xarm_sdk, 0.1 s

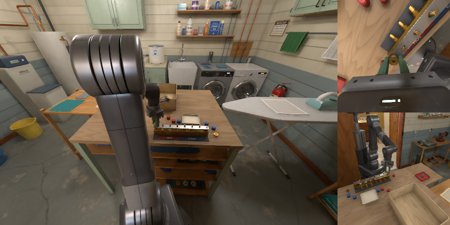R 437 -139 950, 0 0 -100, -94 -33 0, 27. Base. Camera -88 -31 1415, 76 -28 -58, -35 -94 0
arm.set_servo_cartesian([437.0, -139.4, 949.7, 180.0, -0.2, -70.7])
arm.set_gripper_position(206)
base.move(0.0, 0.0, 0.0)

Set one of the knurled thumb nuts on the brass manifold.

arm.set_servo_cartesian([437.6, -138.9, 948.5, 180.0, -0.2, -100.2])
arm.set_gripper_position(0)
base.move(0.0, -0.1, 0.0)
